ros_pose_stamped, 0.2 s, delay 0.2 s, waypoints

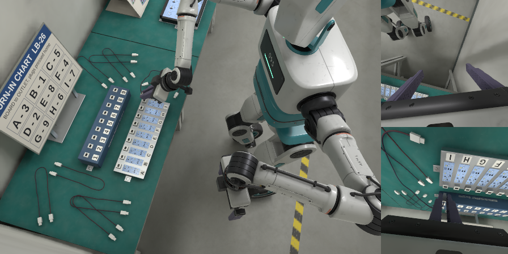R 581 -119 82, 57 -28 -78, 44 90 0, 12. L 363 377 259, 0 0 -100, 0 100 0, 128. Base. Camera 525 563 1183, -9 -42 -91, -99 17 2
right_pose: {position: {x: 0.5807, y: -0.1188, z: 0.0816}, orientation: {x: 0.214, y: 0.918, z: -0.075, w: 0.325}}
right_gripper: {position: 0.0119}
left_pose: {position: {x: 0.3627, y: 0.3771, z: 0.2593}, orientation: {x: 0.000, y: -1.000, z: 0.000, w: 0.000}}
left_gripper: {position: 0.1280}
base: {forward: 0.0000, left: 0.0000, turn_left: 0.000}

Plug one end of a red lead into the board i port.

right_pose: {position: {x: 0.5753, y: -0.1152, z: 0.0675}, orientation: {x: 0.212, y: 0.918, z: -0.075, w: 0.327}}
right_gripper: {position: 0.0005}
left_pose: {position: {x: 0.3626, y: 0.3765, z: 0.2597}, orientation: {x: 0.000, y: -1.000, z: 0.000, w: 0.000}}
